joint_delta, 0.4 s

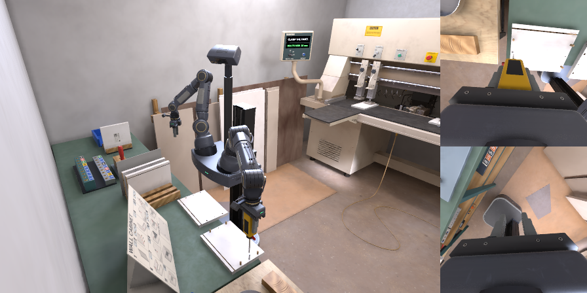R joints 24 -17 -31 133 -27 48 6, 152 -416 156, 0 0 -100, -71 -71 0, 34. L joints 43 40 -26 41 7 84 -60, 371 706 199, 0 0 -100, 1 -100 0, 42. Torso joints 576. Base. Camera 931 1321 946, -51 -75 -43, -82 57 -1

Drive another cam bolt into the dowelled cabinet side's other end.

R500502497500501498498500 L371389469698450427633490 B500500500
